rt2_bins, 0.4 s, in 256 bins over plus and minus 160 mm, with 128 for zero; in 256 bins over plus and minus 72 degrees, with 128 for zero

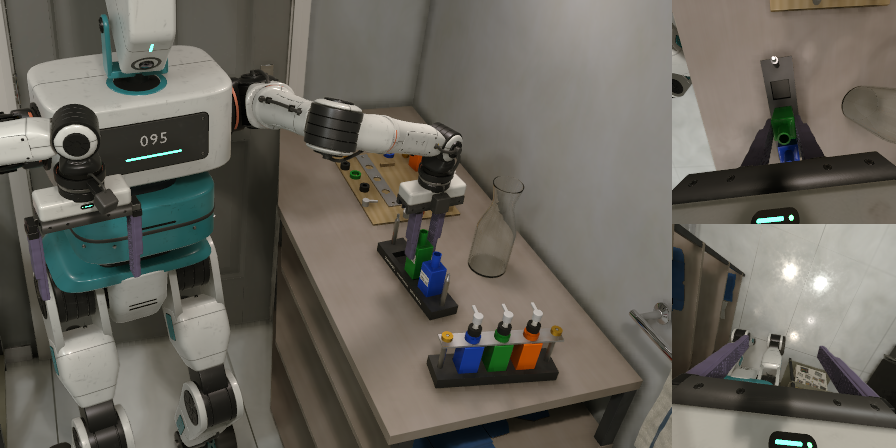R 333 -168 257, 0 0 -100, 0 -100 0, 128. L 297 511 85, 0 0 -100, 9 100 0, 37. Base. Camera 1310 -381 1088, -67 45 -58, 49 87 10

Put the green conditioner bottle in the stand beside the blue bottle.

0 128 128 128 128 128 128 0 129 128 116 128 128 128 189 128 128 128
